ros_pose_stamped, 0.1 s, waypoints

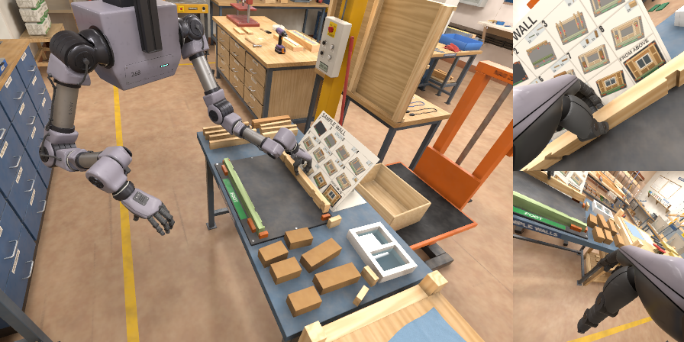R 399 -290 157, 0 0 -100, 87 50 0, 96, tips 15 -12 123, 26 105 124, 5 106 125, -16 106 122, -40 102 103. L 588 371 66, 4 -1 -100, -51 -86 -1, 21, tips 15 -29 124, 22 -64 125, 5 -64 125, -12 -43 56, -28 -40 51. Base. Camera 992 -598 894, -43 64 -64, 79 61 8
right_pose: {position: {x: 0.3993, y: -0.2905, z: 0.1572}, orientation: {x: -0.500, y: -0.866, z: -0.001, w: 0.002}}
right_gripper: {position: 0.0960}
right_thumb: {thumb_x: 0.0150, thumb_y: -0.0121, thumb_z: 0.1230}
right_index: {index_x: 0.0259, index_y: 0.1055, index_z: 0.1244}
right_middle: {middle_x: 0.0050, middle_y: 0.1064, middle_z: 0.1253}
right_ring: {ring_x: -0.0161, ring_y: 0.1063, ring_z: 0.1217}
right_little: {little_x: -0.0397, little_y: 0.1021, little_z: 0.1032}
left_pose: {position: {x: 0.5881, y: 0.3706, z: 0.0663}, orientation: {x: 0.964, y: -0.265, z: 0.020, w: 0.001}}
left_gripper: {position: 0.0207}
left_thumb: {thumb_x: 0.0152, thumb_y: -0.0287, thumb_z: 0.1242}
left_index: {index_x: 0.0220, index_y: -0.0644, index_z: 0.1251}
left_middle: {middle_x: 0.0050, middle_y: -0.0644, middle_z: 0.1252}
left_ring: {ring_x: -0.0118, ring_y: -0.0428, ring_z: 0.0556}
left_little: {little_x: -0.0277, little_y: -0.0401, little_z: 0.0511}
base: {forward: 0.0000, left: 0.0000, turn_left: 0.000}

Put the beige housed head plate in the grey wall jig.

right_pose: {position: {x: 0.3996, y: -0.2903, z: 0.1572}, orientation: {x: -0.499, y: -0.866, z: -0.003, w: 0.002}}
right_thumb: {thumb_x: 0.0150, thumb_y: -0.0120, thumb_z: 0.1231}
right_index: {index_x: 0.0259, index_y: 0.1054, index_z: 0.1244}
right_middle: {middle_x: 0.0050, middle_y: 0.1063, middle_z: 0.1253}
right_ring: {ring_x: -0.0161, ring_y: 0.1062, ring_z: 0.1218}
right_little: {little_x: -0.0397, little_y: 0.1020, little_z: 0.1032}
left_pose: {position: {x: 0.5878, y: 0.3714, z: 0.0648}, orientation: {x: 0.965, y: -0.260, z: 0.017, w: 0.003}}
left_gripper: {position: 0.0062}
left_thumb: {thumb_x: 0.0171, thumb_y: -0.0486, thumb_z: 0.1182}
left_index: {index_x: 0.0210, index_y: -0.0554, index_z: 0.1223}
left_middle: {middle_x: 0.0050, middle_y: -0.0544, middle_z: 0.1212}
left_ring: {ring_x: -0.0116, ring_y: -0.0425, ring_z: 0.0559}
left_little: {little_x: -0.0275, little_y: -0.0402, little_z: 0.0510}
base: {forward: 0.0000, left: 0.0002, turn_left: 0.000}
